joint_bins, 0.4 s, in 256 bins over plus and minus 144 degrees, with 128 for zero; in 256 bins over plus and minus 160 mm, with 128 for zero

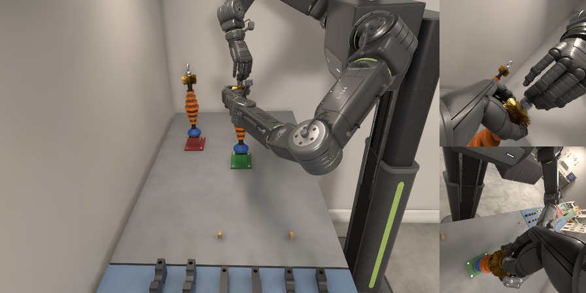R joints 122 34 -122 113 133 -56 -60, 404 -74 345, 10 -20 -97, -45 87 -23, 9, tips 12 26 105, 18 47 105, 3 48 105, -11 50 103, -24 46 92. L joints 44 40 -72 109 134 -14 6, 416 -65 297, -43 -90 -9, -90 43 -1, 49, tips 12 -8 104, 18 -70 105, 3 -70 105, -10 -70 102, -24 -67 92. Torso joints 839. Base. Camera 412 975 663, 7 -87 -49, -100 -5 -4

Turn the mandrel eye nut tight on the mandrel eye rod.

138 123 120 137 104 140 195 0 129 137 126 127 124 127 129 127 128 127 127 127 128 128 128 128 128 128 128 128 128 128 108 128 128 128 128 128 128 128 128 128 128 128 128 128 128 128 128 128 128 128
